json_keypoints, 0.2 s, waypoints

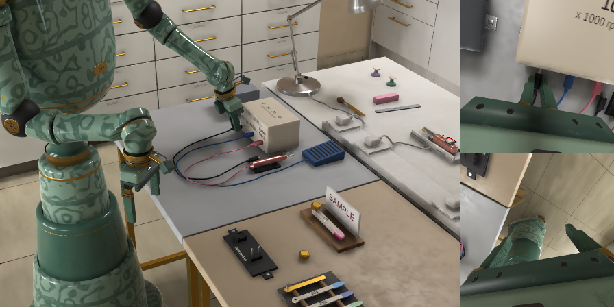R 357 -204 159, 0 0 -100, 0 -100 0, 110. L 342 452 37, 18 19 -97, 73 -68 0, 14. Base. Camera 1019 -1300 1044, -32 80 -51, 93 37 -1
{"right": {"points": [357.4, -204.4, 279.4, 357.4, -139.4, 159.4, 357.4, -269.4, 159.4]}, "left": {"points": [320.8, 429.7, 153.1, 354.1, 441.0, 37.2, 329.5, 463.8, 37.2]}, "base": [0.0, 0.0, 0.000]}

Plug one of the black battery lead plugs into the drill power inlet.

{"right": {"points": [357.4, -204.6, 279.3, 357.4, -139.6, 159.3, 357.4, -269.6, 159.3]}, "left": {"points": [322.9, 432.8, 152.6, 351.4, 448.5, 36.7, 336.4, 462.4, 36.7]}}
